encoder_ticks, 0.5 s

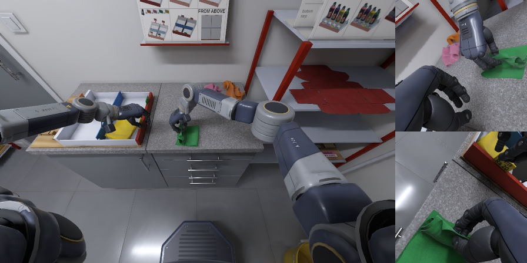R joints -5 78 -91 38 100 -63 -49, 567 79 56, -1 -24 -97, 5 97 -24, 0, tips 17 42 122, 24 57 126, 7 57 125, -10 43 56, -22 42 51. L joints 58 99 -123 82 -10 28 96, 554 247 121, 16 -19 -97, -62 74 -24, 9, tips 15 -35 124, 24 -59 125, 6 -59 126, -10 -40 66, -22 -39 59. Torso joints 649. Base. Head 0 52. Camera 110 2 633, 61 0 -79, 0 -100 0
1988,2932,1017,2479,3184,1329,1495,0,17,42,122,24,57,126,7,57,125,-10,43,56,-22,42,51,2713,3170,646,2980,1934,2368,3136,9,15,-35,124,24,-59,125,6,-59,126,-10,-40,66,-22,-39,59,649,0,0,2048,2048,2640

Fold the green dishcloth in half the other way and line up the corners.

1991,2934,1015,2485,3181,1324,1500,0,18,64,112,21,41,120,6,45,119,-10,43,56,-21,41,52,2713,3170,646,2979,1934,2369,3136,10,15,-35,125,24,-59,126,6,-59,126,-10,-40,65,-21,-39,59,649,0,0,2048,2047,2640
